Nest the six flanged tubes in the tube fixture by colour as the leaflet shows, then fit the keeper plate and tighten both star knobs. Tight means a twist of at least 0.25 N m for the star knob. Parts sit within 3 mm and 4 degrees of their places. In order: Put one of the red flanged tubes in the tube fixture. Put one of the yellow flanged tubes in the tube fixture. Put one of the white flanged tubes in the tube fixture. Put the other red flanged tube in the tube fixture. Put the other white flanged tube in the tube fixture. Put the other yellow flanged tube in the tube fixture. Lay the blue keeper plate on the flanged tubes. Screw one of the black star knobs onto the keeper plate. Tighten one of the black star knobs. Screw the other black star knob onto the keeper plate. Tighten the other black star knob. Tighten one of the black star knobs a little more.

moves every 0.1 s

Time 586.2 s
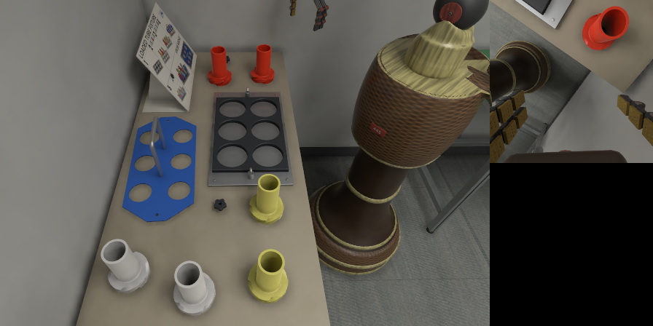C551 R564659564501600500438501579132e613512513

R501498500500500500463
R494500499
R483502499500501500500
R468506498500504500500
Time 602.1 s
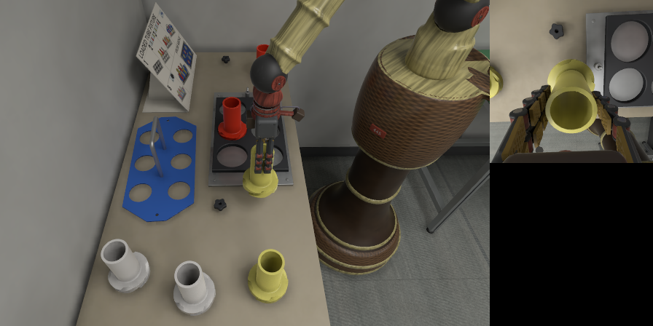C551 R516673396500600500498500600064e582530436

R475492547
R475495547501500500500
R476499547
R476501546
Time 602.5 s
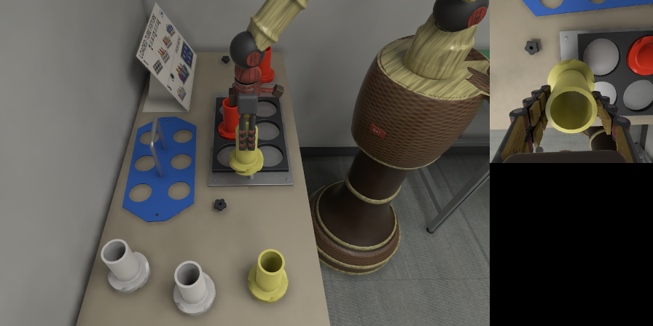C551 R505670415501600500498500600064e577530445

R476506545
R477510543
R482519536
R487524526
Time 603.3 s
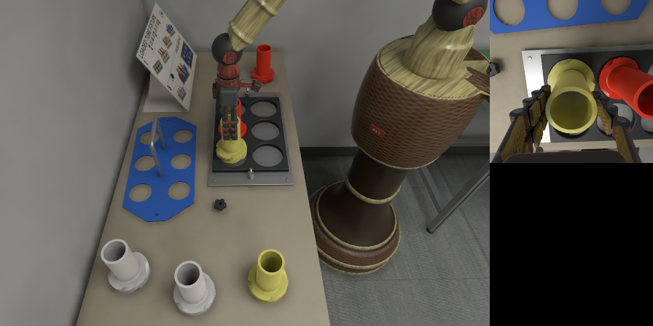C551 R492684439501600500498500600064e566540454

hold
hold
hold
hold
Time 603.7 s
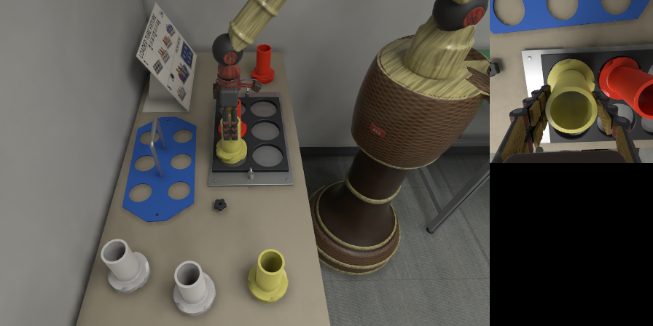C551 R492684439501600500498500600064e566541454

R502498499
R503497498
hold
hold
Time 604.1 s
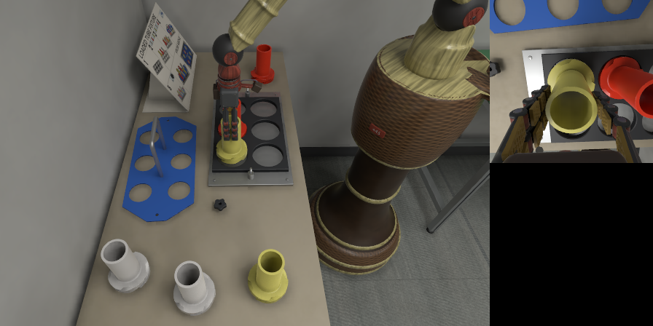C551 R493684438501600500498500600064e566540454

hold
hold
R501499500
R502500499
R502501498
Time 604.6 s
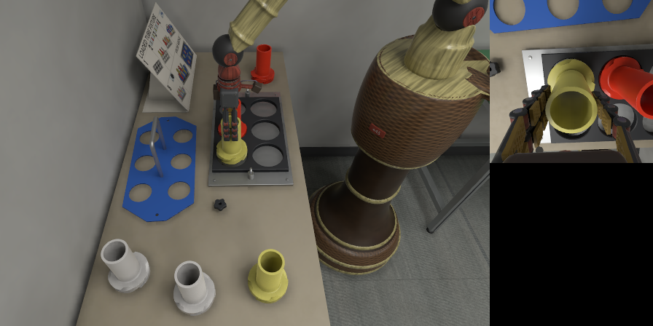C551 R493685438501600500498500600064e566541454

R502502498
R502503499
R502504500
R502504500
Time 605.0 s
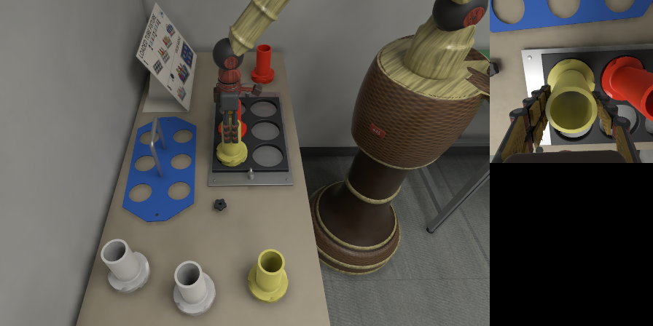C551 R493687438501600500498500600064e566542454

R502503500
R501503500
R501503500
R501504500
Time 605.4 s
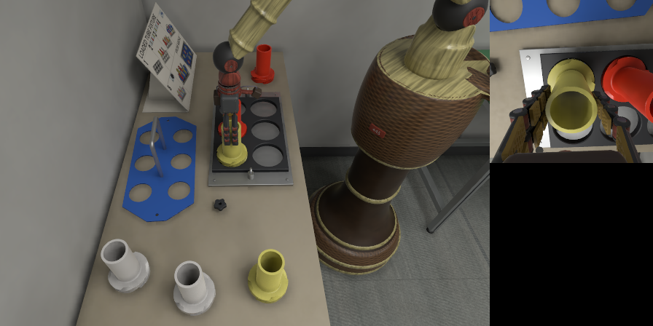C551 R493689438501600500498500600064e565544454

R501504500
R502503500500500500520
hold
hold
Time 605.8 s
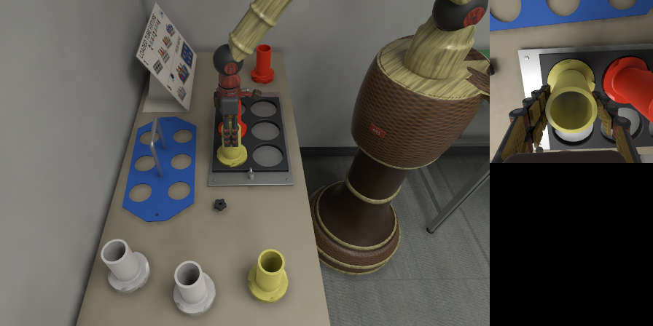C551 R493691438501600500498500600067e564545453

hold
hold
hold
hold
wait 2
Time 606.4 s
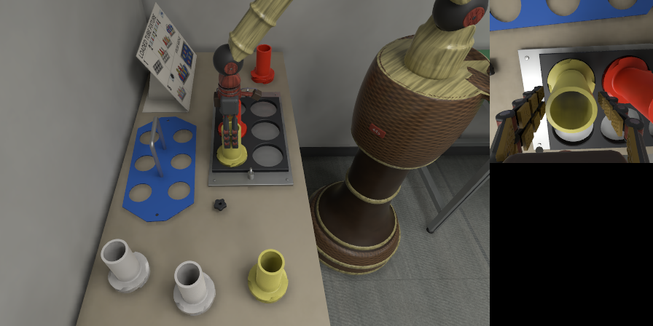C551 R493691438501600500498500600084e564545453

hold
R502488500
R502476500
R501463500
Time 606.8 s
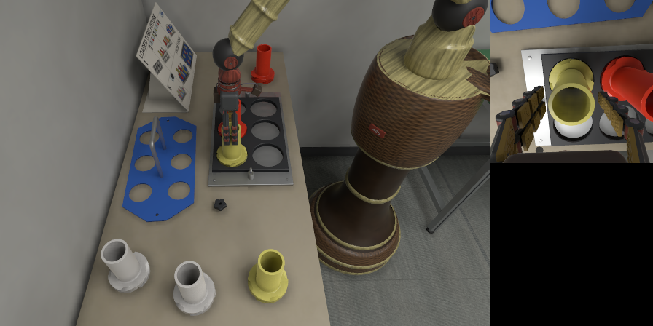C551 R493685438501600500498500600084e566542454

R503459500
R502463500
R501473500
R501487500
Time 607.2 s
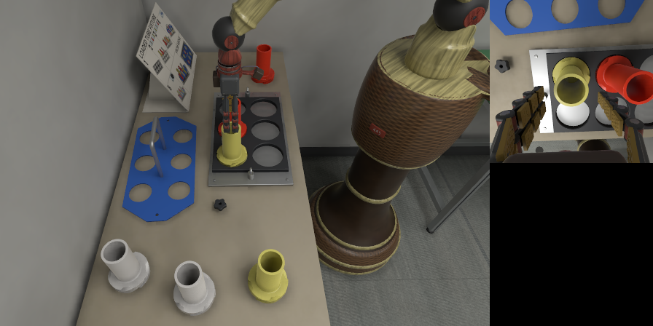C551 R493672438500600500498500600084e571534455

R501495500
hold
hold
hold
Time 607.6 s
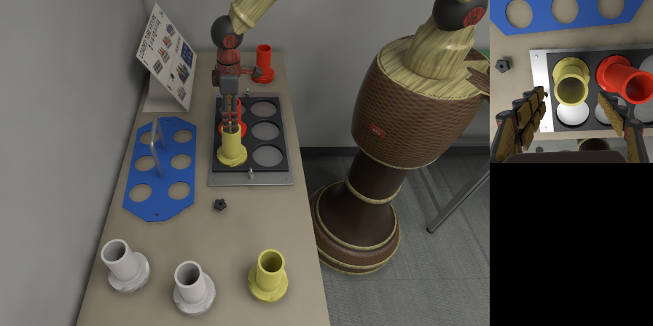C551 R493672438501600500498500600084e571534455

hold
hold
R502498500
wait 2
B501500500
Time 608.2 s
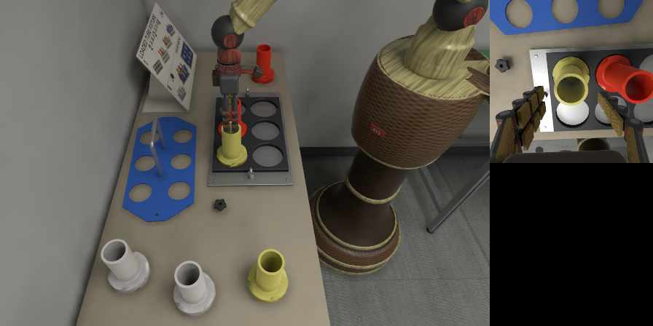C551 R493672438501600500498500600084e571533455

B503501500
B507503500
B510505499
B514507499
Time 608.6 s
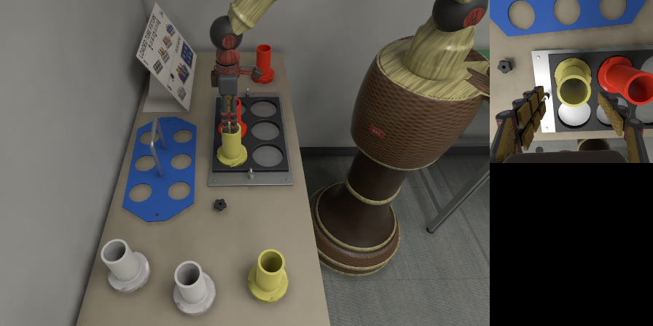C551 R492672436501600500498500600084e570534453

B518509499
B521510499
B524512499
B527513498
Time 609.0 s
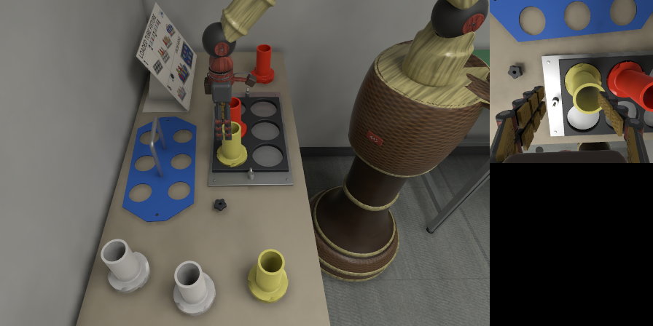C551 R488672429501600500498500600084e566534445

R502498500 B530514498
B532515498
B534516498
B536517498
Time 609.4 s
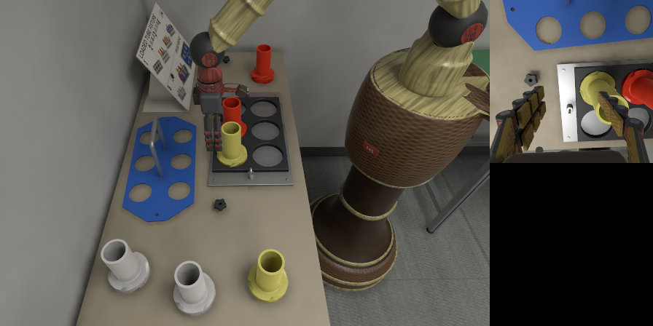C551 R481672416501600500499500600084e559534432

B538518498
R502498500 B539519498
B539519498
B540519498
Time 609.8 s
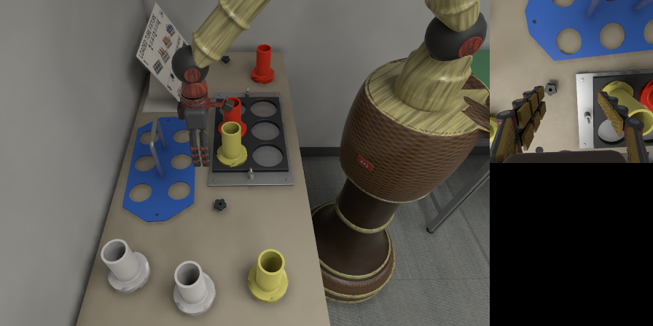C551 R473672401501600500499500600084e551533417

B540519498
B539519497
B538518497
B538518498
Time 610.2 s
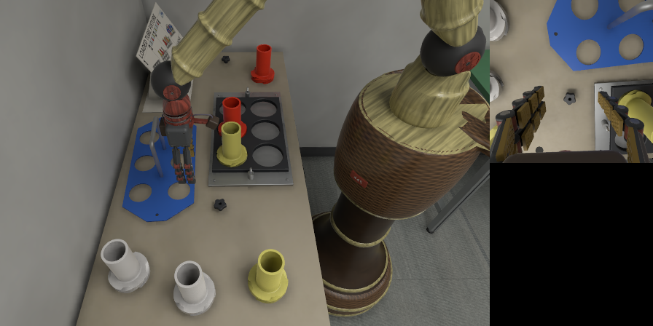C551 R464672387501600500500500600084e543533402

B537517498
B535516498
B532515498
B530515499
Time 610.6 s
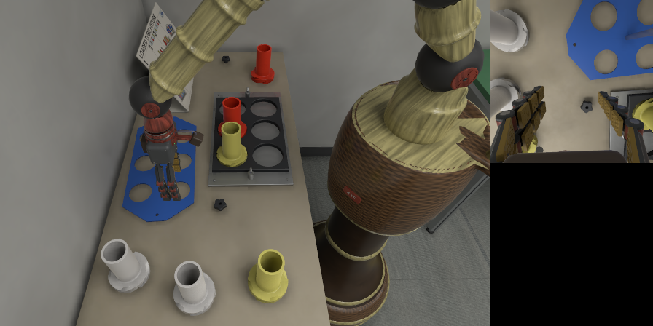C551 R456672374501600500501500600084e535533389

B527513499
B525512498
B522510498
B518509499
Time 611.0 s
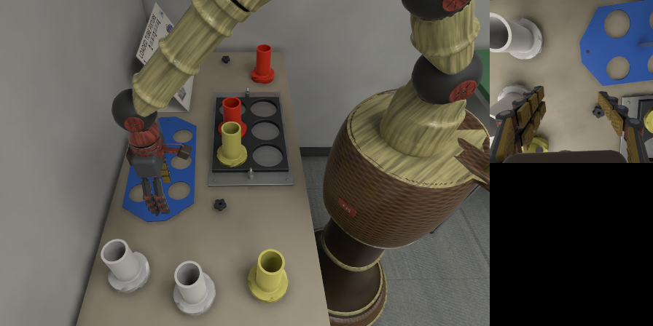C551 R451672364501600500501500600084e530533379

B514507500
B511505499
B508503499
hold
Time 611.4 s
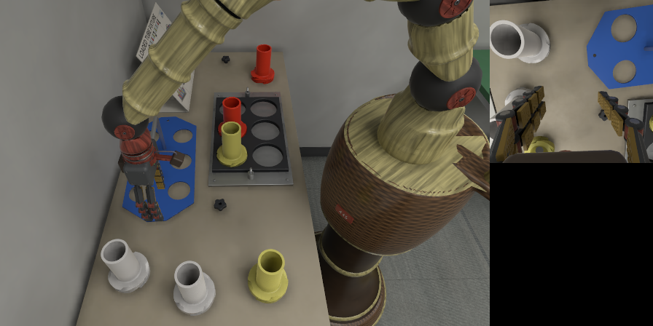C551 R449672360501600500501500600084e527533374

hold
hold
hold
hold
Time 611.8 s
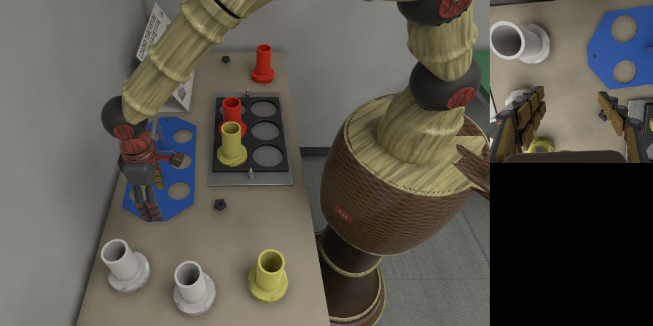C551 R448672360501600500501500600084e527533374

R495500492500500500511
R488501484
R480503475500499500500
R475503469
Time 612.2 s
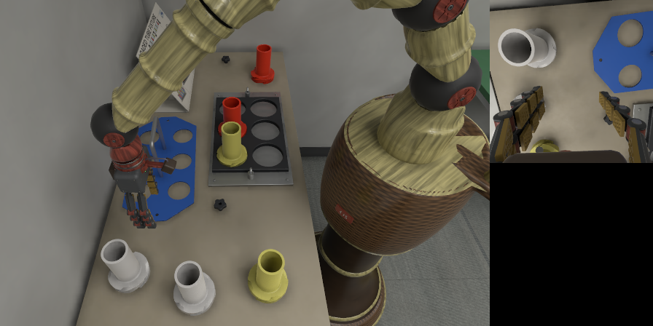C551 R443673354501600500501500600091e524537371

R471504465500498501500
R471504464
R473504467
R476503470499499501500
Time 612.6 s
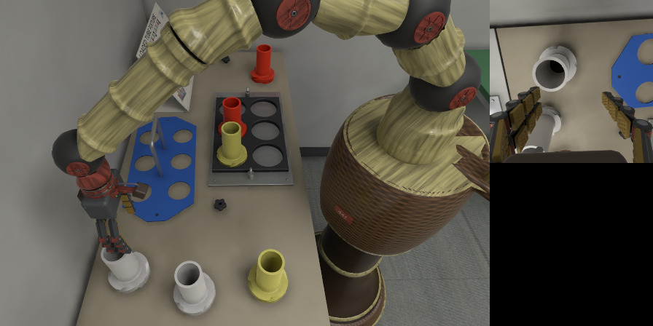C551 R431676340501600501499499600095e516549363

R481502477
R488501484
R495499492
hold
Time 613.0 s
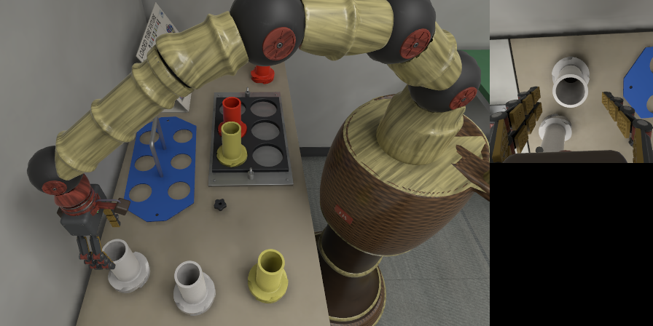C551 R425677333501600500498500600095e513556360

R501497500
hold
R501500500500500501489
R501510499
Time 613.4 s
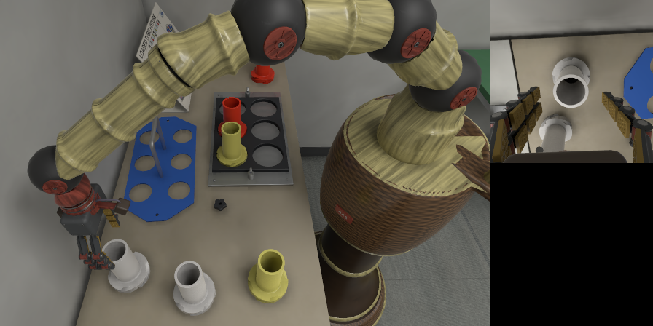C551 R424677333500600500498500600095e513555360

R501520499
R502529499500499500500
R501530500500499501461
R502527500
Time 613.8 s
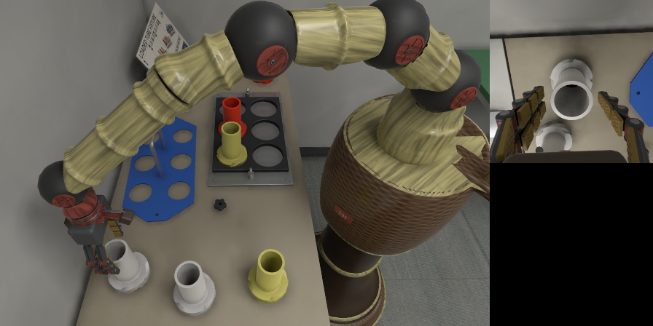C551 R424686332500600500498500600084e510562359

R502520500
R503510500
hold
hold
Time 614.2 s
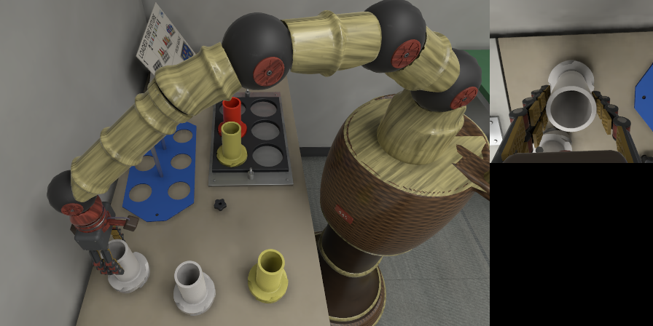C551 R424693332499600500497500600064e510565358

R503490501
R504477504
R506464514
R513460528
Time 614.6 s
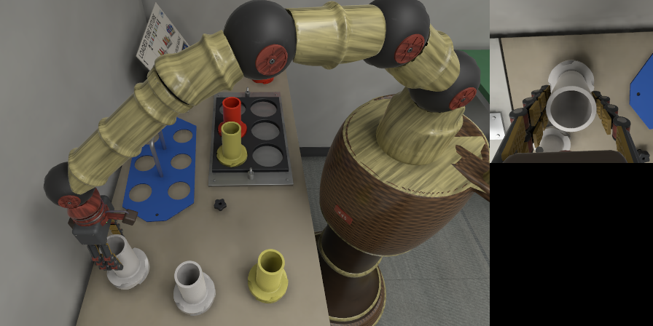C551 R425687334499600500497500600064e512559360

R518463539
R520469545500500499500
R519474547
R519477548
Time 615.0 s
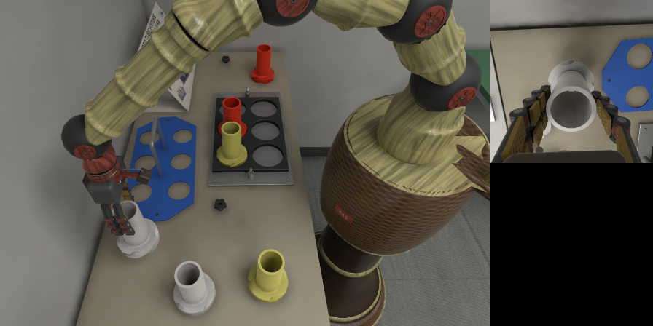C551 R431675350499600499497501600064e518544370

R520478548
R522479549
R522480550
R521481551
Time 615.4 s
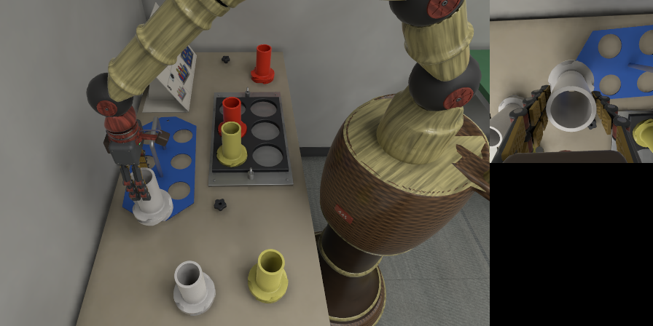C551 R440666372499600499497501600064e526533381

R521482551
R521483551
R521483551
R522483551
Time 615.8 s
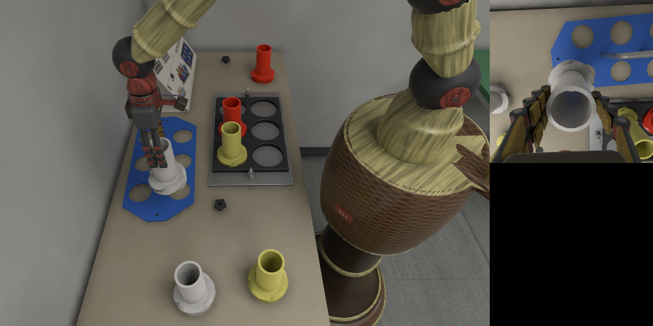C551 R448660393499600499497501600064e533525391

R522483551
R522484551
R521485551
R521485551501500499500
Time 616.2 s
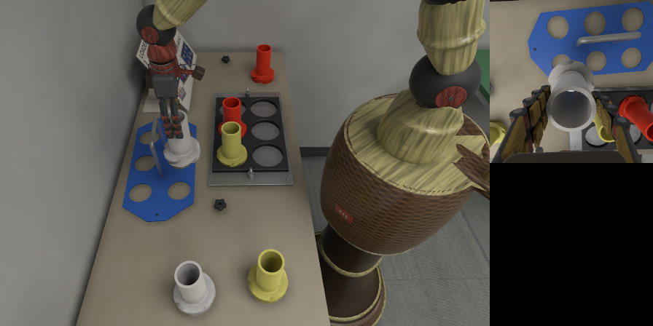C551 R457654414499600499497501600064e540520401

R521484551
R522484551
R522484551
R522485551
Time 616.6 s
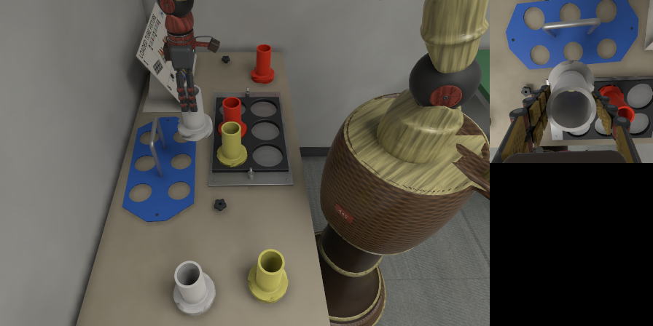C551 R465648435500600499497501600064e546516409

R522485551
R522485551
R521485551
R521485551
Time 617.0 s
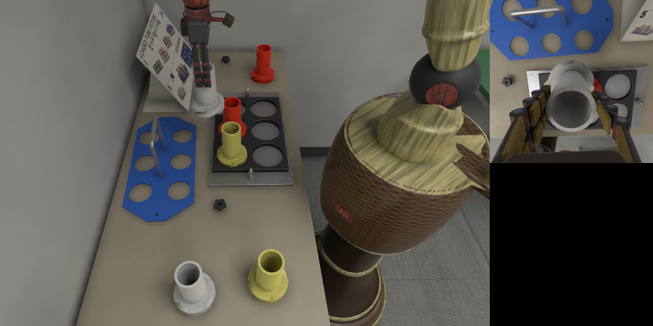C551 R474643456500600499497501600064e552514417

R522487551
R522490552
R522496552
R522504551
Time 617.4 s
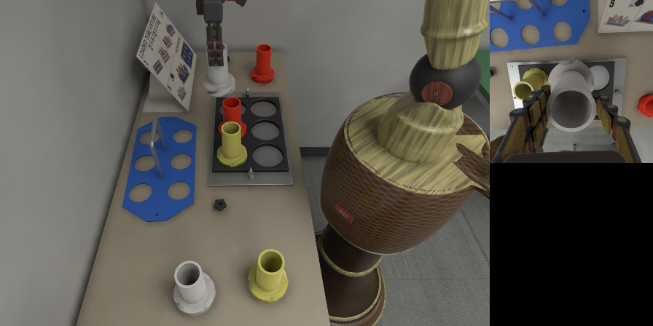C551 R482640478500600499497501600064e555515426

R520516547
R518527542
R514538534
R512545527
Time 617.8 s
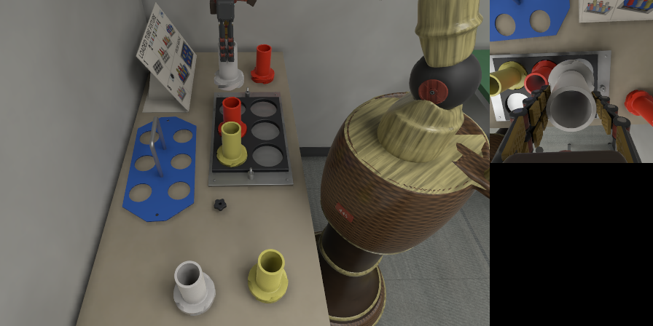C551 R489651496500600499497501600064e554522438

R509551518
R507552512
R504550506
R502546503
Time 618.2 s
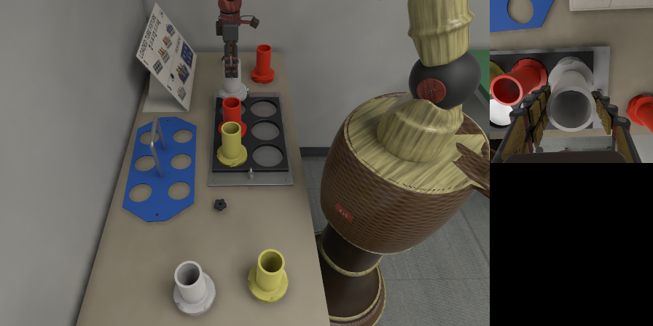C551 R492672502501600499497501600064e549534446

R502536500
R501524500
R501510499
hold
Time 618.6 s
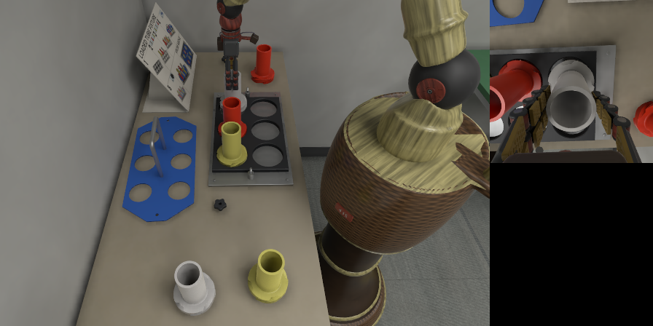C551 R492684502500600499497501600064e546540450

hold
hold
hold
hold
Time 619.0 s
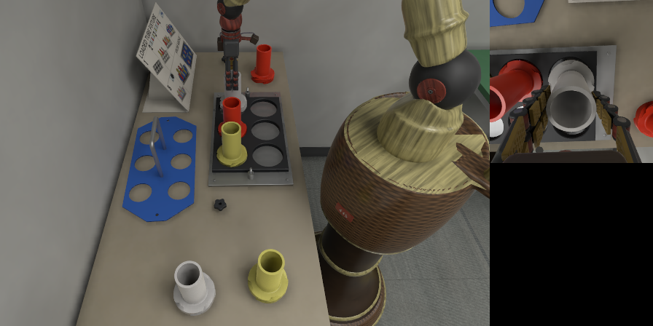C551 R492684502500600499497501600064e546540449

R500499500
hold
hold
hold
R501498498
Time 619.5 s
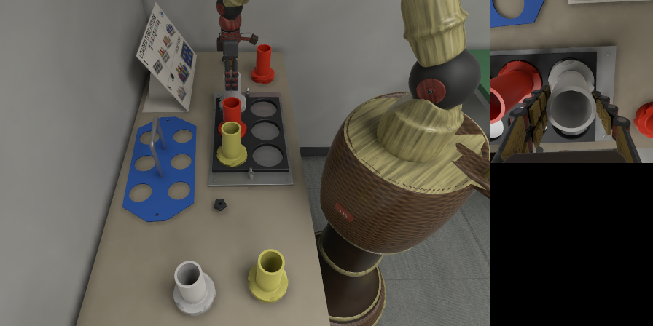C551 R491684502500600499497501600064e545541450

R499500497
R498501497
R498502498
R499502499
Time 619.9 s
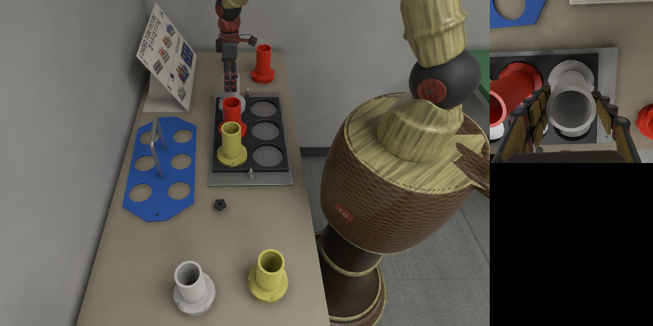C551 R490685501500600500497500600064e545541449

R501503499
R502503499
R501503499
R501505500
